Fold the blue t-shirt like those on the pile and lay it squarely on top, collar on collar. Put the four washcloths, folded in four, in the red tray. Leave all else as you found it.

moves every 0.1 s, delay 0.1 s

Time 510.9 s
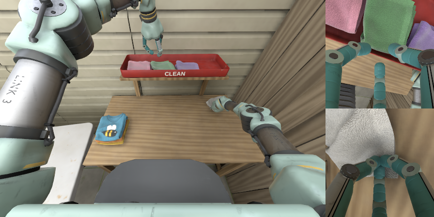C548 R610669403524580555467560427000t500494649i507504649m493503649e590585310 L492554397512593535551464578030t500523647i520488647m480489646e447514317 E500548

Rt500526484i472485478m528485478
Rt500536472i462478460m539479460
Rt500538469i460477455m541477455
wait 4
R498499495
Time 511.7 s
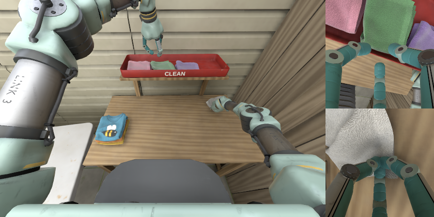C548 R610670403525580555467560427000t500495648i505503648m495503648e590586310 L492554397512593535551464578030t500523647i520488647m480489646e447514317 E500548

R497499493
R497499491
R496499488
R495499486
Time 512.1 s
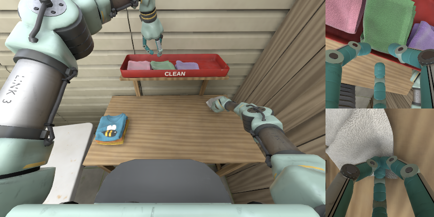C548 R609670402525580555467560428000t500495648i505503648m495503648e591585309 L492554397512593535551464578030t500523647i520488647m480489646e447514317 E500548

R493499483
R493499482i461477456
R492499481
R493499482
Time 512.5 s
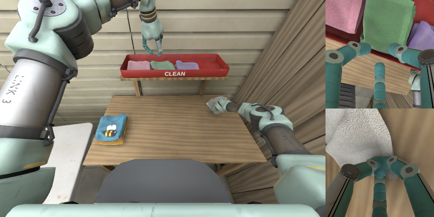C548 R608670398525580555467561428000t500495648i505503648m495503648e596582308 L492554397512593535551464578030t500523647i520488647m480489646e447514317 E500548

R493500482
R493500483
R494500485
R495499488
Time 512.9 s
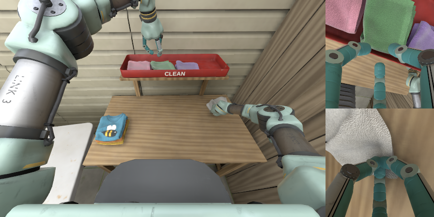C548 R606670394525580555467561428000t500495648i505503648m495503648e601579306 L492554397512593535551464578030t500523647i520488647m480489646e447514317 E500548

hold
hold
R499500497
hold
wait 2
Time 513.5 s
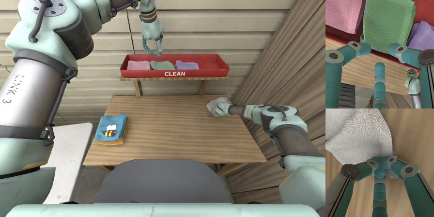C548 R605670392525580555467560428000t500495648i505503648m495503648e603578305 L492554397512593535551464578030t500523647i520488647m480489646e447514317 E500548

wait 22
R498500496499501500500
R497500493498501501500
R494500489496501502500
R493500486494501503500
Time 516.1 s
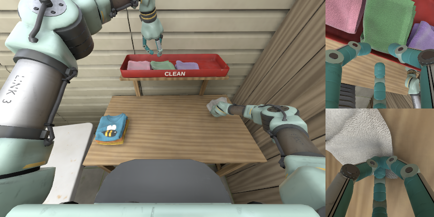C548 R605670391524580554466560427000t500495648i505503648m495503648e603578305 L492554397512593535551464578030t500523647i520488647m480489646e447514317 E500548

R490500482492501504500
R489500480491501504500
R487500478490501504500
R487500477490501505500
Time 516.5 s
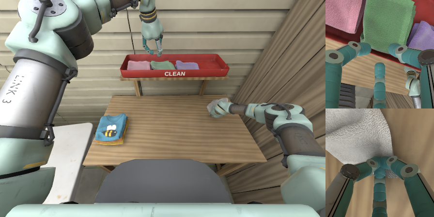C548 R602670386522585548463552423000t500495648i505503648m495503648e605576304 L492554397512593535551464578030t500523647i520488647m480489646e447514317 E500548

R487500476489501505500
R487500476489501505500
R486500476489501505500
R486501477490501505500
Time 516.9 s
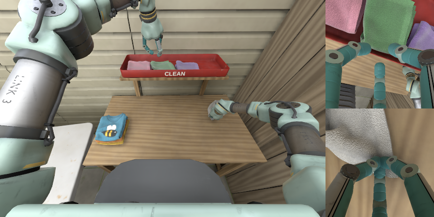C548 R598670380518591538460542418000t500495648i505503648m495503648e607573304 L492554397512593535551464578030t500523647i520488647m480489646e447514317 E500548

R486501477490501505500
R486500477490501505500
R486500477490501505500
R486500477490501505500
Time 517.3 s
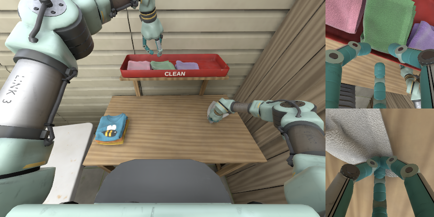C548 R594670373513595528457531415000t500495648i505503647m495503648e608571304 L492554397512593535551464578030t500523647i520488647m480489646e447514317 E500548

R486501477490501504500
R485501477490501504500
R485501477490501504500
R485501477490501504500
